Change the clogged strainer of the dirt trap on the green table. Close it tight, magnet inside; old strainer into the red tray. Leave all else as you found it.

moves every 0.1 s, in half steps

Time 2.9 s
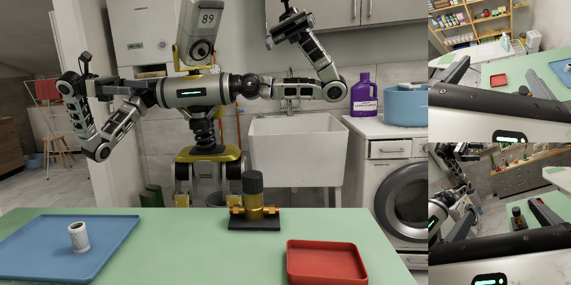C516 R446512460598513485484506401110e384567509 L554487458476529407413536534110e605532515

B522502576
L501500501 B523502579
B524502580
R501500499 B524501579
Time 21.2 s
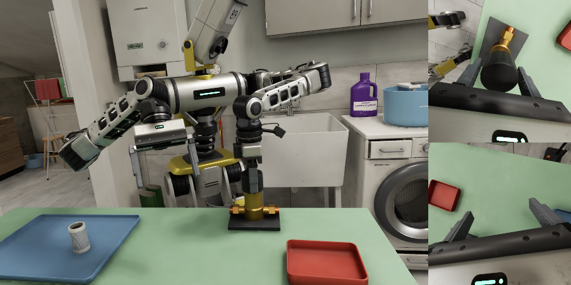C516 R471559393516584448405500470110e403551440 L519585436500600501488501401069e576519478

L500500500499612501500
L500500500500614500500e500500500
L500500500500614500500
L500500500499614501500
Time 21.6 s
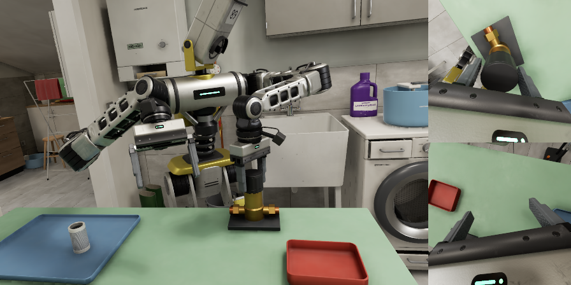C516 R471559393516584448405500470110e403551440 L519585436500600500419500442069e576519478

L500500500499614501500
L500500500500612500500
L500500500500612500500
L500500500500614500500
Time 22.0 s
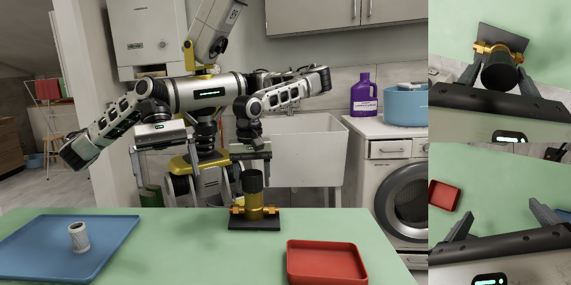C516 R471559393516584448405500470110e403551440 L519585436500600500402500520069e576521478

L500500500500614500500
L500500500500614500500
L500500500501614501500
L500500500501614501500
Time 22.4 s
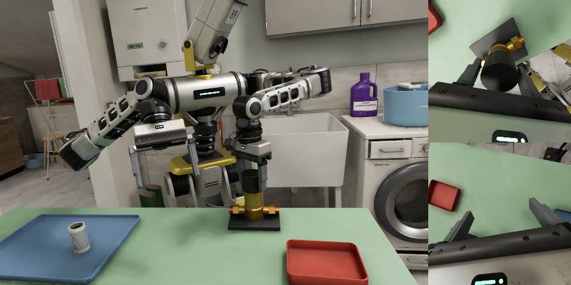C516 R471559393516584448405500470110e403551440 L519585436500600501450500586069e576522478

L500500500499612501500
L500500500499612501500
L500500500500614500500
L500500500500614500500e500498500
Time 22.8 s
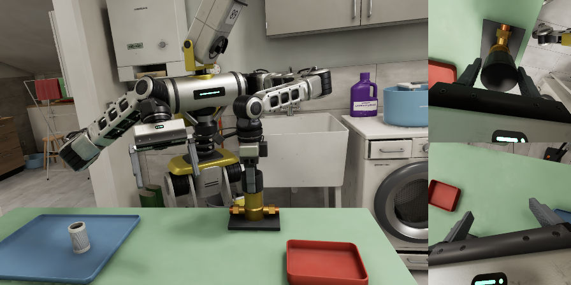C516 R471559393516584447405500470110e403551440 L519585436500600500530500595069e577523478

L500502500500614500500
L500502500500614500500
L500500500501612501500
L500498500501612501500
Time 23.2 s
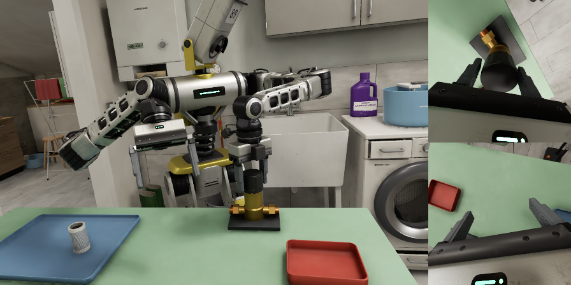C516 R471559393516584448405500470110e403550440 L518585436500600500591500542069e577523478

L500500500500614500500
L500500500499614501500
L500500500499606501500
L500500500500568500500
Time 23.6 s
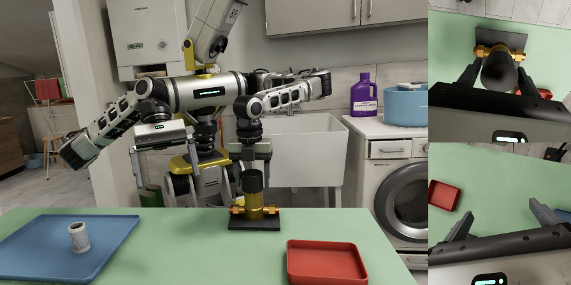C516 R471559393516584448405500470110e403550440 L519585436499600500593501463069e577524478

hold
hold
L501500499500500500480
hold
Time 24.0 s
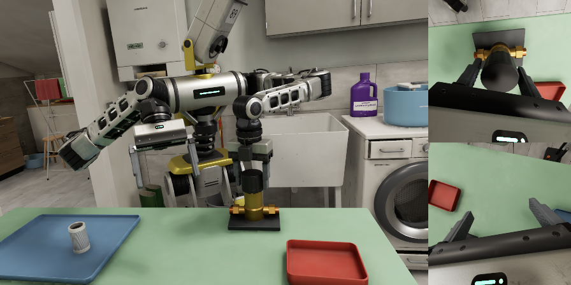C516 R471559393516584447405500470110e403550440 L519585436500600501588500453063e577524478

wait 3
L500500500
hold
hold
L500500500500452500500
L500500500500406500500
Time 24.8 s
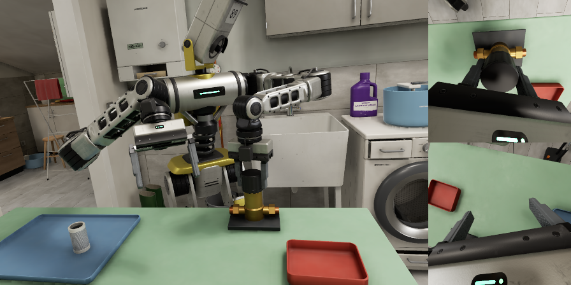C516 R471559393516584448405500470110e403550440 L519585436500600501593500464058e577524478

L500500500500388500500e501492501
L500500500501388499500
L500500500501386499500
L500500500501386499500
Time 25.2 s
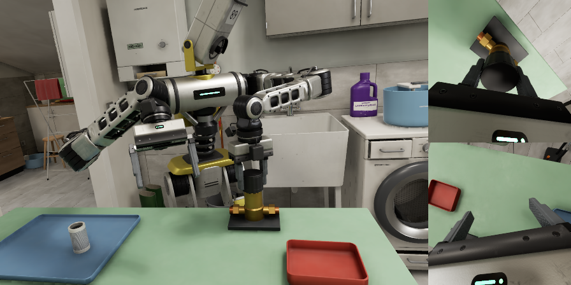C516 R471559393516584447405500470110e403551440 L518585436499600500590501544058e577523478

L500500500501386499500
L500500500501386499500
L500500500501386499500
L500500500501386499500
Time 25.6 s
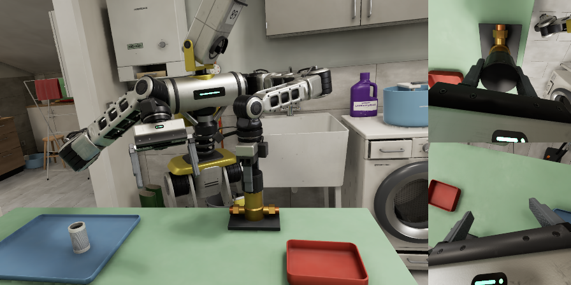C516 R471559393516584447405500470110e403551440 L518585435499600500527501596058e577522478

L500500500501386499500
L500500500501386499500
L500500500503386500500e494490497
L500500500503386500500
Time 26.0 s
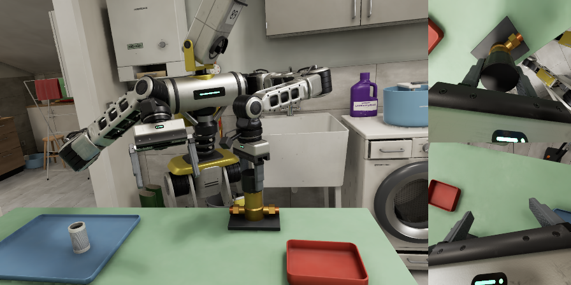C516 R471559393516584447405500470110e403551440 L519584435500600499447501585058e577521478

L500500500503386500500
L500500500503386500500
L500500500503386500500
L500500500503386500500
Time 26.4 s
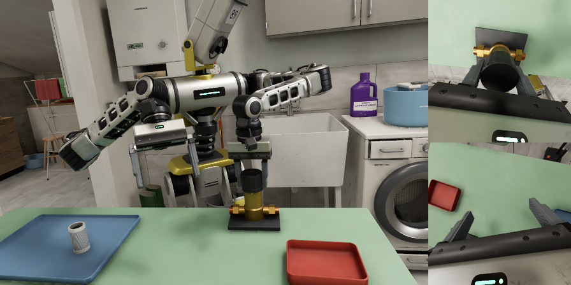C516 R471559393516584447405500470110e403551440 L519584435500600499402501518058e576520478

L500500500503386500500
L500500500501386501500
L500500500501386501500
L500500500501386501500
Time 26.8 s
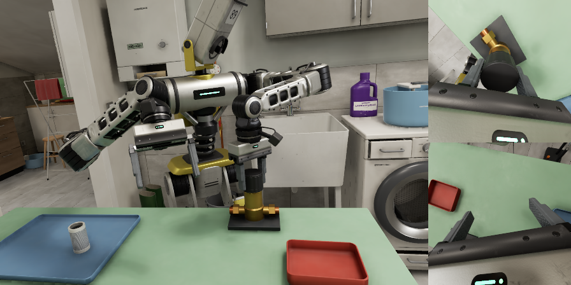C516 R471559393516584448405500470110e403551440 L519584435501600500421500439058e576519478

L500500500501386501500e497488500
L500500500501386501500
L500500500501386501500
L500500500500394500500
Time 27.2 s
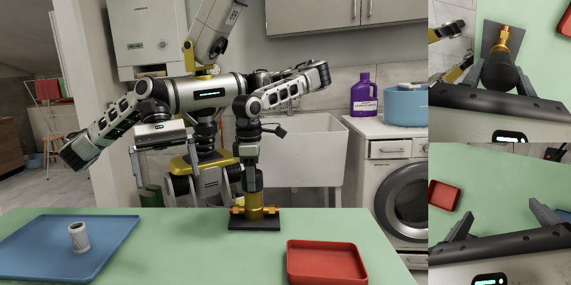C516 R470559393516584448405500470110e403551440 L519584436500600500492500400058e575517478

L500500500500432500500
L500500500500474500500
hold
hold
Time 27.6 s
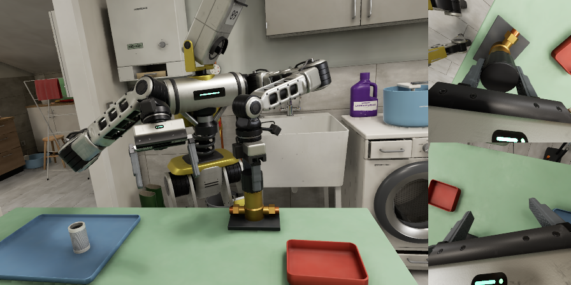C516 R471559393516584447405500470110e403551440 L519584436500600500522500402058e575517478

L500500500500500500511
hold
hold
hold
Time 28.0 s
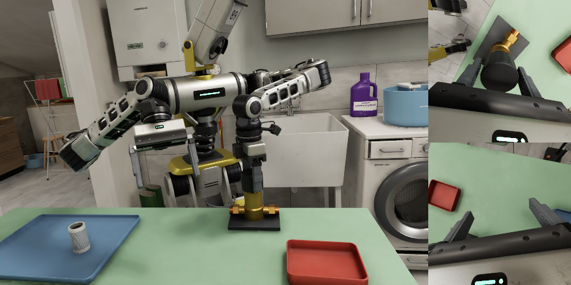C516 R471559393516584448405500470110e403551440 L519584436500600500522500402069e575517478

L500500500500508500500
L500500500501544501500
L500500500501584501500
L500500500499606501500
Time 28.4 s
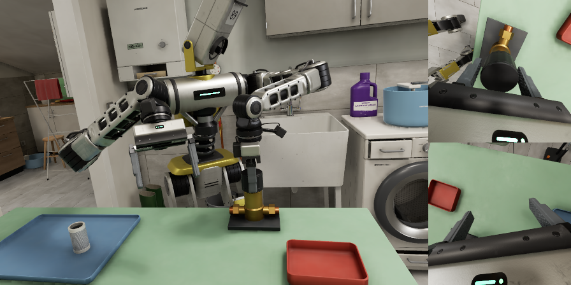C516 R471559393516584448405500470110e403551440 L518584435500600501481501402069e576518478

L500500500499610501500
L500500500500610500500
L501500499500610500500
L500500500500610500500
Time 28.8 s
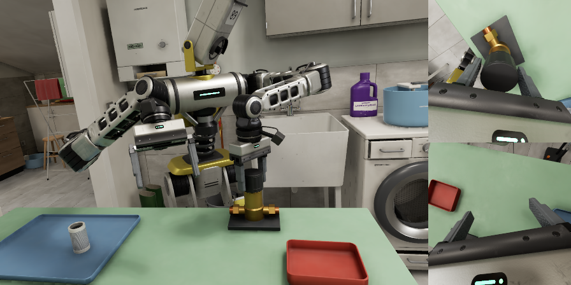C516 R471559393516584448405500470110e403551440 L519584435500600501416500446069e576519478

L500500500499610501500
L500500500499610501500
L500500500500610500500
L500500500500610500500
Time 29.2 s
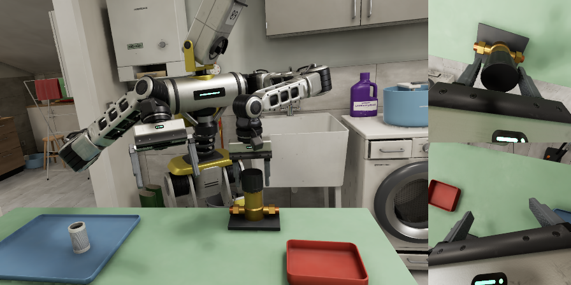C516 R471559393516584448405500470110e403551440 L519584436500600500403500523069e576521478

L500500500500610500500
L500500500500610500500e500498500
L500500500501610501500
L500500500501610501500
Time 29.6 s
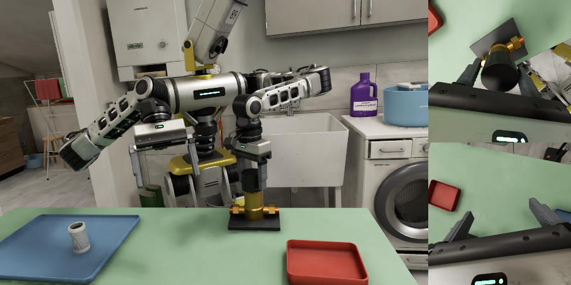C516 R471559393516584447405500470110e403551440 L519584436500600501450499586069e576521478

L500502500499610501500
L500500500499610501500
L500500500500610500500
L500500500500610500500
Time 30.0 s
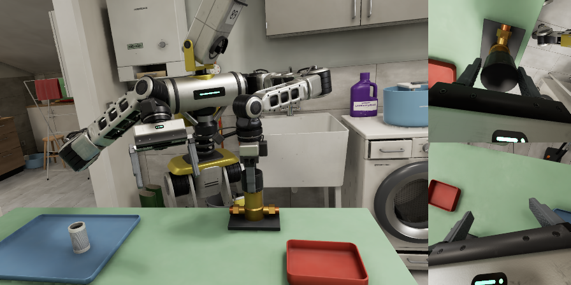C516 R471559393516584448405500470110e403551440 L519584436500600500528500596069e577522478

L500500500500610500500
L500500500500610500500
L500500500500610500500
L500500500501610501500
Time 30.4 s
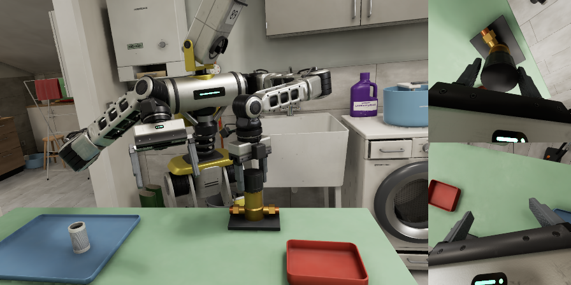C516 R471559393516584448405500470110e403551440 L519584435500600500589500546069e577523478

L500500500501610501500
L500500500500610500500
L500500500499604501500
L500500500500566500500
